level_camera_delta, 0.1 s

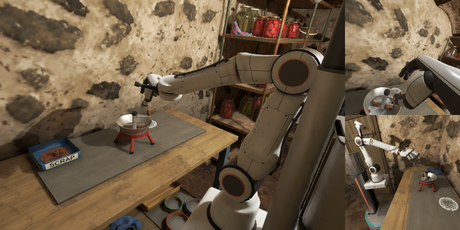R -111 344 991, -38 79 48, -2 -53 85, 61, tips 21 25 176, 34 107 178, 9 108 178, -14 57 94, -31 55 85. Base. Camera 662, 3 39 92, 100 -8 0

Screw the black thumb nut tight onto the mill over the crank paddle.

R502497497503500503501t499500500i501500500m500500500r500500500l500500500 B500500500
